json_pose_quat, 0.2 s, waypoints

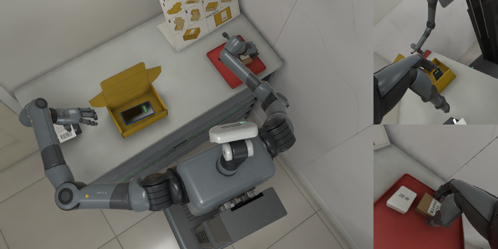R 593 -479 24, 0 0 -100, 3 -100 0, 50, tips 17 11 123, 26 77 125, 6 77 124, -15 76 121. L 507 385 203, -4 -21 -98, 17 96 -21, 96, tips 17 13 122, 29 -102 125, 6 -107 125, -18 -107 121. Base. Camera -85 245 1572, 28 -18 -94, -44 -90 4
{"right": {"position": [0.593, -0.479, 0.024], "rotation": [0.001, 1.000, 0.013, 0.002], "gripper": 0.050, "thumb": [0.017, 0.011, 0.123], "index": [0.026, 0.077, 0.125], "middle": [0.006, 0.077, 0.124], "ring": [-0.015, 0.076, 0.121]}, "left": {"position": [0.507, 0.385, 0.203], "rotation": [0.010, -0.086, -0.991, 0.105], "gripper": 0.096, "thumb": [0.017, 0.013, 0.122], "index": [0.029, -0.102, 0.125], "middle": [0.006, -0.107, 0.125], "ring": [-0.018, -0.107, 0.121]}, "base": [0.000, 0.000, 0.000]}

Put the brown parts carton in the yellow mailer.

{"right": {"gripper": 0.033, "thumb": [0.017, 0.024, 0.122], "index": [0.026, 0.073, 0.124], "middle": [0.006, 0.076, 0.124], "ring": [-0.015, 0.074, 0.121]}, "left": {"position": [0.506, 0.385, 0.203], "rotation": [0.007, -0.086, -0.991, 0.105], "gripper": 0.095, "index": [0.029, -0.106, 0.123], "middle": [0.006, -0.107, 0.124]}}
